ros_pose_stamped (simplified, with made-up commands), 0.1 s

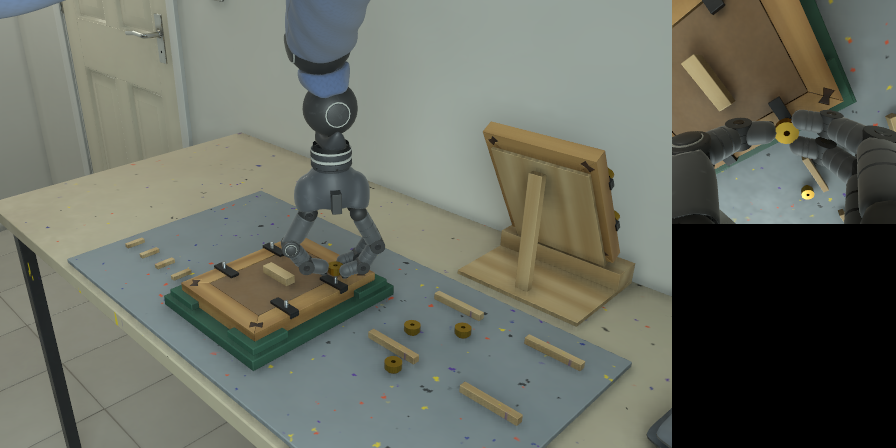R 774 -240 77, 0 0 -100, 83 -56 0, 14, tips 0 -19 158, 15 17 160, -15 17 160. Base. Camera 154 -921 614, 61 66 -44, 73 -68 -1
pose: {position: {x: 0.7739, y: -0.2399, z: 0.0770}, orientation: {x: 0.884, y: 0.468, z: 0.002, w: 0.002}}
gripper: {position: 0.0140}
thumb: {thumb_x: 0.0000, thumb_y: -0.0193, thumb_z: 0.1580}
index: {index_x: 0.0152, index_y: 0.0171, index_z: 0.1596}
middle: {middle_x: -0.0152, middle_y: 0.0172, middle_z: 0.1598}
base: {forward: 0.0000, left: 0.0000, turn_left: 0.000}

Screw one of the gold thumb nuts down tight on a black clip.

pose: {position: {x: 0.7745, y: -0.2389, z: 0.0734}, orientation: {x: 0.880, y: 0.476, z: 0.001, w: 0.001}}
gripper: {position: 0.0001}
thumb: {thumb_x: 0.0000, thumb_y: -0.0155, thumb_z: 0.1562}
index: {index_x: 0.0152, index_y: 0.0135, index_z: 0.1579}
middle: {middle_x: -0.0152, middle_y: 0.0137, middle_z: 0.1580}
